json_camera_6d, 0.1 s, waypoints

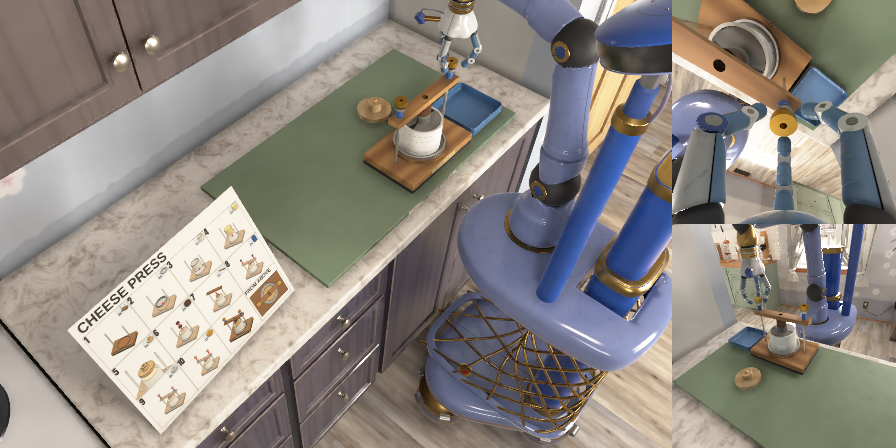R 289 -407 1557, 1 62 78, 62 -62 48, 46, tips 0 -31 147, 27 15 147, -27 16 146. Base. Camera 1231, -1 -62 -78
{"arm": {"position": [0.289, -0.407, 1.557], "rotation": [-0.783, -0.482, 0.393, 0.621, -0.616, 0.484], "gripper": 0.046, "thumb": [0.000, -0.031, 0.147], "index": [0.027, 0.015, 0.147], "middle": [-0.027, 0.016, 0.146]}, "base": [0.000, 0.000, 0.000]}

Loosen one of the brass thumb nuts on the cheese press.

{"arm": {"position": [0.289, -0.407, 1.557], "rotation": [-0.149, -0.773, 0.617, 0.989, -0.121, 0.088], "gripper": 0.037, "thumb": [0.000, -0.025, 0.147], "index": [0.022, 0.012, 0.147], "middle": [-0.023, 0.014, 0.147]}, "base": [0.000, 0.000, -0.001]}
